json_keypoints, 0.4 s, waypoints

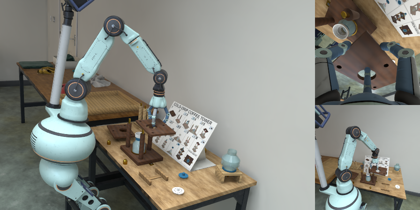R 336 -220 239, 0 0 -100, 21 -98 0, 74, tips 0 -50 146, 36 20 146, -39 22 146. Base. Camera -547 -1575 839, 52 80 -30, 85 -52 9
{"arm": {"points": [335.5, -219.6, 358.5, 325.8, -173.7, 238.4, 345.6, -266.0, 238.6], "thumb": [0.0, -49.9, 146.2], "index": [35.8, 19.6, 145.9], "middle": [-38.9, 22.4, 146.3]}, "base": [0.0, 0.0, 0.000]}

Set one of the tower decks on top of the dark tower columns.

{"arm": {"points": [349.4, -141.5, 346.9, 336.2, -103.4, 227.1, 363.3, -178.5, 226.8], "thumb": [0.0, -17.9, 138.3], "index": [-4.0, 0.4, 125.9], "middle": [4.2, -2.5, 124.3]}, "base": [0.3, 0.4, 0.000]}
